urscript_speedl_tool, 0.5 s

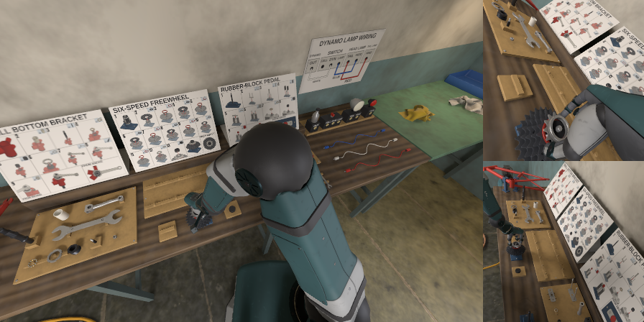R -178 708 335, -2 100 2, -74 -3 67, 35, tips 15 12 124, 15 78 125, 6 45 63. Base. Camera 796, 0 77 64, 100 0 0

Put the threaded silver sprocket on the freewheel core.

speedl(in_tool([0.000, 0.000, 0.007, 0.00, 0.00, 0.00]), a=5)
rq_move(157)
set_thumb([-0.002, -0.026, 0.002])
set_index([-0.002, 0.022, 0.002])
set_middle([0.000, 0.000, 0.000])
set_base([0.000, 0.000, 0.000])
